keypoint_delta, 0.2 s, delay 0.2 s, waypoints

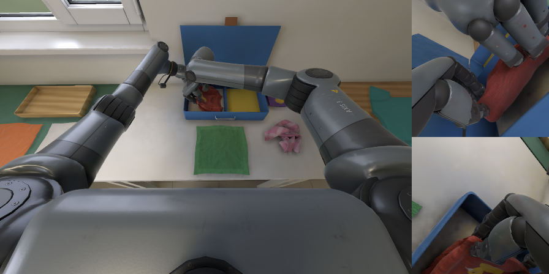R -45 538 482, 33 94 11, -94 33 2, 2, tips 16 34 125, 24 52 125, 6 53 126, -13 49 122. L -53 539 600, 34 90 28, -94 33 8, 1, tips 16 -38 123, 25 -58 124, 6 -54 127, -13 -48 121. Base. Head 0 63. Camera 626, 0 89 45, 100 0 0

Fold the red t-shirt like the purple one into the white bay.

R491502500486505500494500499t505537483i498480490m500488494r500498499 L495500501488504498480509499t505470486i499516493m500514493r500500500 B500500500 E497499
